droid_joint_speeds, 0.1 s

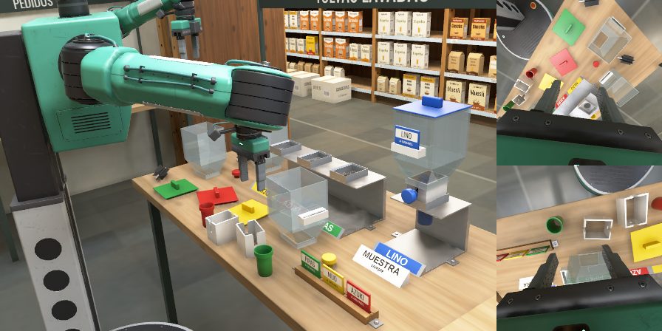R joints 84 51 -106 130 74 -77 67, 411 -199 232, -1 -1 -100, -24 97 0, 72. L joints 109 79 -85 132 108 -105 9, 384 357 487, 0 0 -100, 72 69 0, 60. Torso joints 743. Base. Camera 106 -1285 710, 25 90 -36, 95 -29 -8

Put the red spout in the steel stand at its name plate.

[-0.25, -0.58, -0.08, -0.04, -0.35, 0.02, 0.14, 0.35, 0.00, 0.00, 0.00, 0.01, 0.00, 0.00, 0.01, 0.46, 0.001, 0.000, 0.000, 0.00]
